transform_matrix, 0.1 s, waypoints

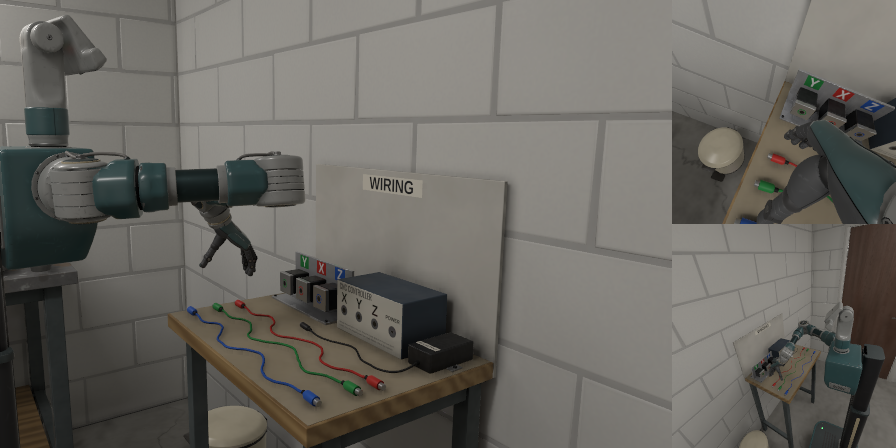R 465 53 118, -14 32 -94, 96 -19 -20, 96, tips 15 -12 123, 21 106 124, 4 106 125, -13 107 122, -28 104 102. Base. Camera -240 -1167 459, 66 74 -16, 75 -66 1
matrix: 0.245 0.960 -0.135 0.465 0.926 -0.191 0.325 0.053 0.286 -0.205 -0.936 0.118; gripper: 0.096; thumb: 0.015 -0.012 0.123; index: 0.021 0.106 0.124; middle: 0.004 0.106 0.125; ring: -0.013 0.107 0.122; little: -0.028 0.104 0.102
base: 0.000 0.000 0.000

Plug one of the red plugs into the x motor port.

matrix: 0.144 0.988 0.051 0.497 0.976 -0.150 0.159 0.039 0.165 0.027 -0.986 0.126
